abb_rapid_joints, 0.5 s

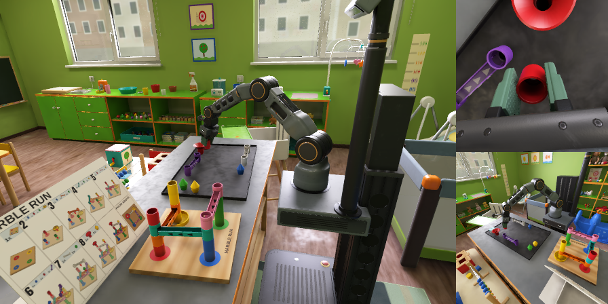R joints 26 42 78 0 41 3, 601 -269 113, 28 -14 -95, -48 -88 -1, 32. Torso joints 444. Base. Camera 144 996 624, 24 -89 -40, -97 -24 -4
MoveAbsJ [26.4,42.1,78.4,-0.4,41.1,2.5], vmax, fine, tool0;
g_MoveTo 32.5;
Set_torso [444.2];
Set_base [0.0,0.0,0.0];

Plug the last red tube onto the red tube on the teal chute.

MoveAbsJ [17.0,29.5,89.9,0.6,42.7,-1.0], vmax, fine, tool0;
g_MoveTo 0.4;
